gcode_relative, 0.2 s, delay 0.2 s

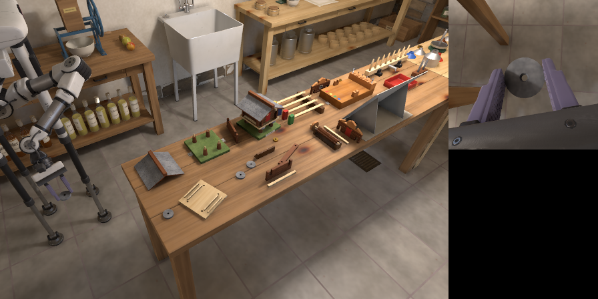R 676 96 927, 58 15 -80, 25 -97 0, 43. Base. Camera 1635 234 1873, -61 39 -69, 54 84 0

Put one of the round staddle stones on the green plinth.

G91 G1 X0.0 Y-0.1 Z3.1 A0.0 B0.0 C0.0 S30.5
